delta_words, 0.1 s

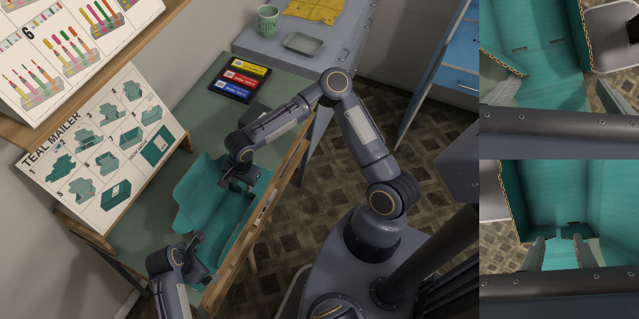R -31 1006 577, 0 100 1, -86 -1 51, 41. L -149 1051 339, 31 91 28, 67 0 -74, 110. Base. Camera 1928, -3 83 56, 100 4 0

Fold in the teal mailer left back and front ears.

R down 12 near 1 tipnear 1 open 2 L right 13 down 1 away 3 ccw 7 B500500500
